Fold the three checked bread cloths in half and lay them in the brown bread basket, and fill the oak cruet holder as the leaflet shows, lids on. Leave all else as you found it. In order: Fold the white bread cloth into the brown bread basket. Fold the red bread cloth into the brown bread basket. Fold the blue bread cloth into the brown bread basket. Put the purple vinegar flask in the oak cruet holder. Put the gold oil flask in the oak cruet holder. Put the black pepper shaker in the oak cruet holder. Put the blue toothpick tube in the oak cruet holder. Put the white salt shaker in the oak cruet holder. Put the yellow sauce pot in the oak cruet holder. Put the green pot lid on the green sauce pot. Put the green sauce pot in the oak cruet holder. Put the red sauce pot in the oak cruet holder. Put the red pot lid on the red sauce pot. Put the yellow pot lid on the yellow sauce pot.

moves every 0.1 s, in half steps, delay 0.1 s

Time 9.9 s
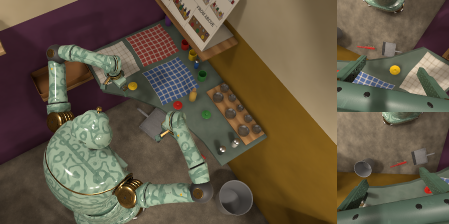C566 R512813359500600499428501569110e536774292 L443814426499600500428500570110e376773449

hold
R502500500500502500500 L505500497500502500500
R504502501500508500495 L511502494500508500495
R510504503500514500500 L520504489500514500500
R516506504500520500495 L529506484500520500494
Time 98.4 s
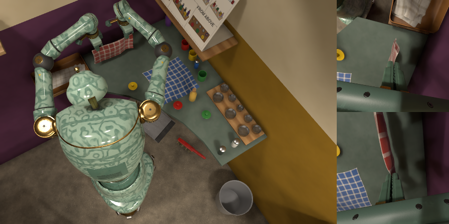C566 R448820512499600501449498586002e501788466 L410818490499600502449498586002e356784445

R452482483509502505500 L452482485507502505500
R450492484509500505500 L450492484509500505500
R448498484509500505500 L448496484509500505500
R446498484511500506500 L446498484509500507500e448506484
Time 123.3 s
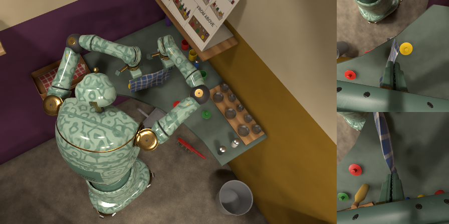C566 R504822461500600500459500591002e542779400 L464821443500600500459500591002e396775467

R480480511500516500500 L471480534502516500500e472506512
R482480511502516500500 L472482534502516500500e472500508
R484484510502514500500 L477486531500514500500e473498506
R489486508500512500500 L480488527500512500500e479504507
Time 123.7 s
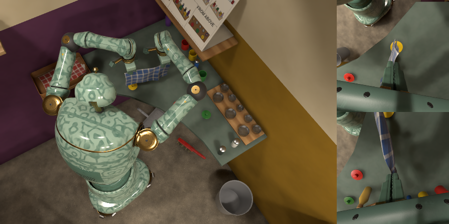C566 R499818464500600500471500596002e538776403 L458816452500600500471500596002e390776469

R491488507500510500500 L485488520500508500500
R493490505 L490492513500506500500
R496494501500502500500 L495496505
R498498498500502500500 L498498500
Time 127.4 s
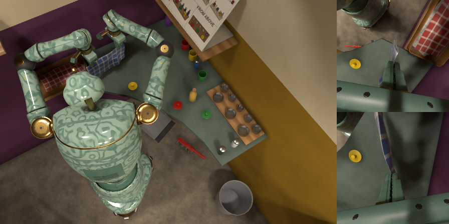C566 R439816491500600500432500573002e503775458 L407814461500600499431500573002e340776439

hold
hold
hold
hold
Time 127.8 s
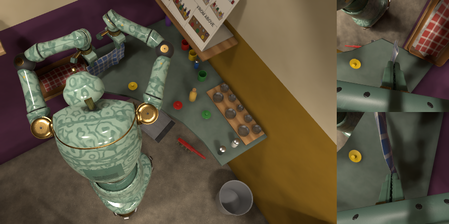C566 R439816491500600500432500573002e503775458 L407814461500600499431500573002e340776439

hold
hold
hold
hold
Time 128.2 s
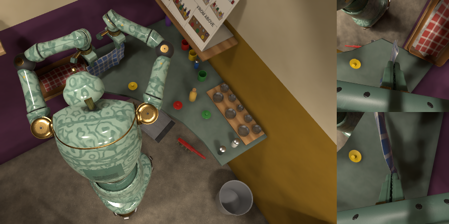C566 R439816491500600500431500573002e503775458 L407814461500600499431500573002e340776439

hold
hold
hold
hold
R494498499502500500500 L492498499502500500500
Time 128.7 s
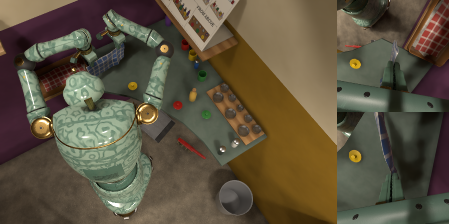C566 R439816491500600500431500573002e503775458 L407814461500600499431500573002e340776439

R486498498504502503500 L484500500504502503500
R474500496505502505500 L474500500505504505500
R468500497505504505500 L465500501505504505500
R460498498507504505500 L455498503507504505500
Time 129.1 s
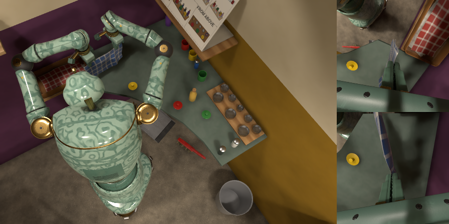C566 R435816491497600503432496574002e501775458 L403814461498600502433497574002e337776438

R452498497509506507500 L447498502509504507500
R450498494511506508500 L443498501511506510500
R450498496511506508500 L443498503511506510500
R450498496511506508500 L445500504511506508500
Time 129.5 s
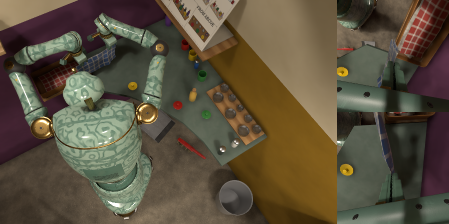C566 R425816490493599510436488576002e497776460 L391814462493599509436488576002e329776435

R450500496511506508500 L445500504511506508500e460512482
R450500496511504508500 L445498504511506508500e462514482
R450498496511504508500 L443498503511506510500
R452498497511506508500 L443500503511504510500
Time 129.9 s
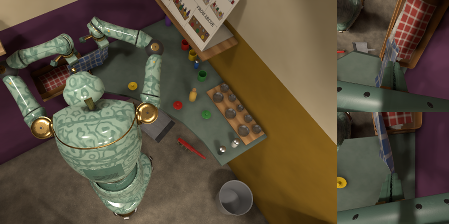C566 R414816490488598517440479577002e491777461 L380814463489598518440479577002e321778431

R450498496511506510500 L445498504509504509500e460498468
R450498496511506510500 L445498504509506507500
R452498497511506508500 L445498502511506508500
R452500497511506508500 L445500502511506510500
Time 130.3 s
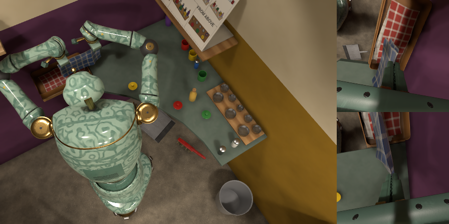C566 R404816489483595525445470578002e484777462 L368814464484595525445470578002e313779424

R450498498511506508500 L445498504511506510500
R452496499511506508500 L445498504511506508500
R452498497511506508500 L443500501511504508500
R450500496511504508500e462512498 L443500501511504510500
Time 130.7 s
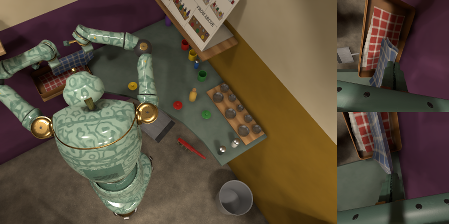C566 R393816489480592533450461578002e476778462 L356814466480592534450461578002e305783418

R450502498511504508500 L445502504511504510500
R451506501511504508500 L445506504509504509500
R451506501513504508500 L445506504511502508500
R451512501513502506500 L445512502511502508500
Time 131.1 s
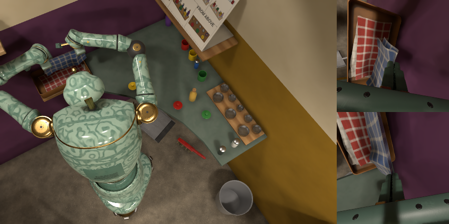C566 R382817489476588540455453576002e468780462 L344815467476588541455452576002e298789412

R453516505511502506500 L447516502511500508500
R459516506509502505500 L455518503509500507500
R467514505509500505500 L463514502507500505500
R477510503508500503500 L474510500505500505500
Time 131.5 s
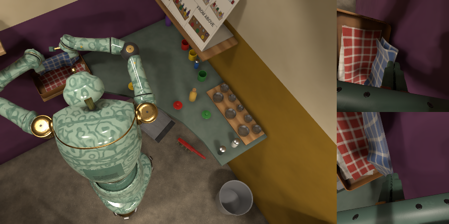C566 R372820489472584547458445573002e460782461 L334819468473584548458445573002e292797405

R485508504 L480506499
R493504503502500500500 L490502498502498502500
R500502500502500500500 L496500499
hold
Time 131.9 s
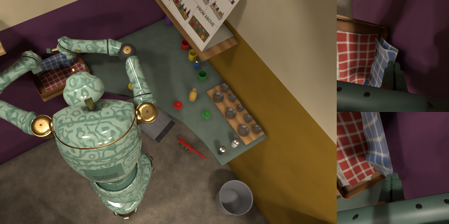C566 R368821489471582549459443571002e457784460 L331820468471582550459443571002e290800402

hold
hold
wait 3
R504502503 L500502500502500500500
R503506505502502500500 L500504500
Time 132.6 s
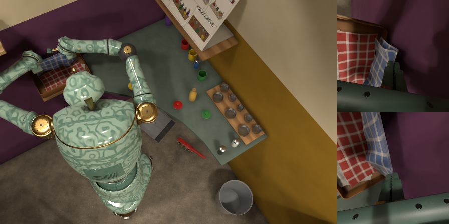C566 R368821489471582549459443571002e457784460 L331820468471582549459443571002e290800402

R501510506504502501500 L498508502502500502500
R501512508 L497512504502500502500
R498516510504500501500 L495516507504500503500
R498518512506502501500 L493518509506500503500e498524498
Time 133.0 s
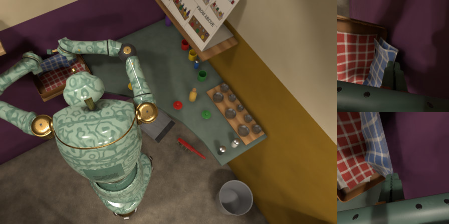C566 R368823490470581551460441570002e457785461 L330822469471581551460441570002e290802402

R496518514506502501500 L492518511506500503500
R496518516506500501500 L492516511506500503500
R498520516506500501500e499522506 L492518513505500505500
R498520514 L494520511
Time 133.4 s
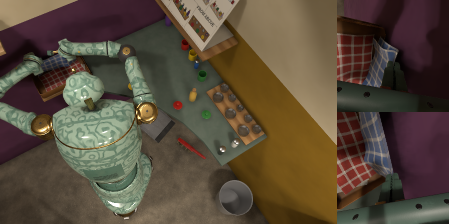C566 R366827492469579554460438568002e456788461 L328826471469578554461438568002e290806401

R503520505498502498500 L500522502496500499500
R509522493493502495500 L503522490491498495500
R512520486489502492500 L509520483487498492500
R515518484485500492500 L511518479487500492500
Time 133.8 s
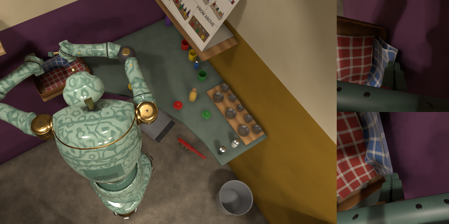C566 R366832493470579553460439569002e455791462 L328830472470579553461439569002e290808401

R517518482485500492500 L514516478485500492500
R517518480485502492500 L514516478485500492500
R517518480485502490500 L513516480485500492500
R515518480485500490500 L511518479485498492500
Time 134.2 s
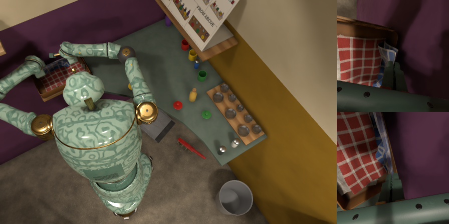C566 R368836489474586544457449574002e455791462 L331834468474586545458448575002e289808401

R515518480485500490500 L511518479485498492500
R517518482485500490500 L511518479485500492500
R515518482487500492500 L511518479485500492500
R515520482487502492500 L511520479487500492500
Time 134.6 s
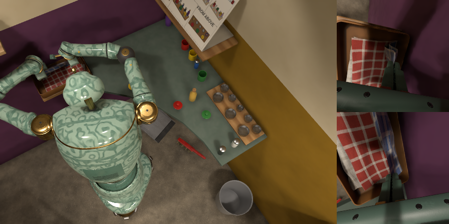C566 R370839485480591535454459579002e454792462 L333838464479591536455459579002e289808401

R517520482487502492500 L513520480487500492500
R515518484487500492500 L513518480487500492500
R515518484487500492500 L511518479487498492500
R515520482487500492500 L511518481487498494500
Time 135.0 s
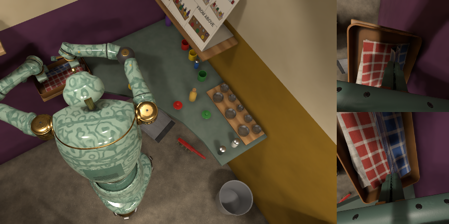C566 R373843481484595527453469583002e454793462 L335842460485595527453469583002e289808400

R515520482487500490500 L511518481487500494500
R517520484487500490500 L513520482487500492500
R515520484489500492500 L511520479487500492500
R515520482489500492500 L511520481487500494500
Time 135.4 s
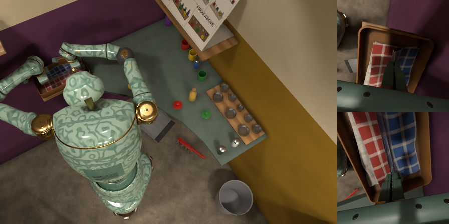C566 R375847478490598518451479585002e453795462 L337846456490598519451478585002e289809400

R515518484489500492500 L511518481487500494500
R512518486487502492500 L511518481487500494500
R512518486489502492500 L509518483489500494500
R512516488491500495500 L508514487491500495500
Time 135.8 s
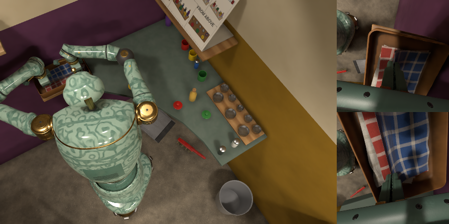C566 R377851474494599510451488586002e453797462 L339850453494599510451488586002e289810400

R509510491495500495500 L505510491493500495500
R509506495497500495500 L505506493
R507504497 L503504494
hold
